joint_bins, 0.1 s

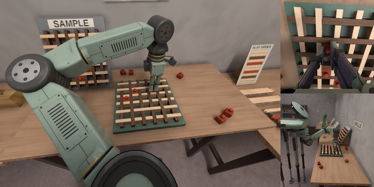R joints -46 110 70 115 63 98 13, 604 -117 61, 0 0 -100, -100 -4 0, 14. Torso joints 506. Base. Head -7 47. Camera 235 -10 415, 68 -8 -73, -12 -99 0

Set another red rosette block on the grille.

128 128 128 128 128 128 128 14 128 128 128 128 128 128
